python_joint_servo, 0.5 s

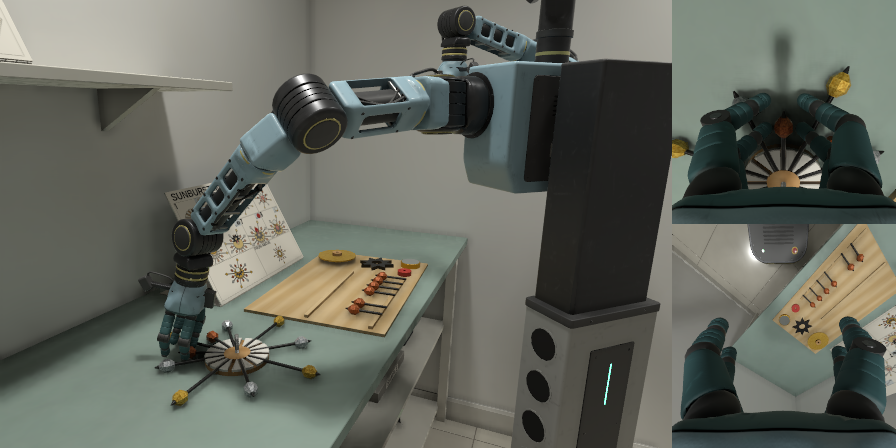R joints 113 10 -76 99 116 -103 5, 323 40 443, 0 0 -100, 0 100 0, 112, tips 19 -66 131, 19 66 131, -19 66 131, -19 -66 131. L joints 86 107 -136 74 -81 33 -56, 169 713 25, 8 20 -98, 92 -38 0, 26, tips 19 21 131, 19 -21 131, -19 -22 131, -19 22 131. Torso joints 764. Base. Camera -693 732 464, 91 -35 -24, -36 -93 1
right.servo_j([1.968, 0.178, -1.327, 1.735, 2.020, -1.795, 0.086])
right.gripper.move(0.112)
right.move_thumb(0.019, -0.066, 0.131)
right.move_index(0.019, 0.066, 0.131)
right.move_middle(-0.019, 0.066, 0.131)
right.move_ring(-0.019, -0.066, 0.131)
left.servo_j([1.503, 1.873, -2.368, 1.296, -1.414, 0.569, -0.981])
left.gripper.move(0.026)
left.move_thumb(0.019, 0.021, 0.131)
left.move_index(0.019, -0.021, 0.131)
left.move_middle(-0.019, -0.022, 0.131)
left.move_ring(-0.019, 0.022, 0.131)
torso.move(0.764)
base.move(0.000, 0.000, 0.000)

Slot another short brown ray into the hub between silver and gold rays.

right.servo_j([1.966, 0.179, -1.328, 1.736, 2.019, -1.794, 0.086])
left.servo_j([1.376, 2.075, -2.056, 1.668, -1.669, 0.751, -0.786])
left.gripper.move(0.021)
left.move_thumb(0.019, 0.019, 0.130)
left.move_index(0.019, -0.016, 0.130)
left.move_middle(-0.019, -0.017, 0.130)
left.move_ring(-0.019, 0.017, 0.130)
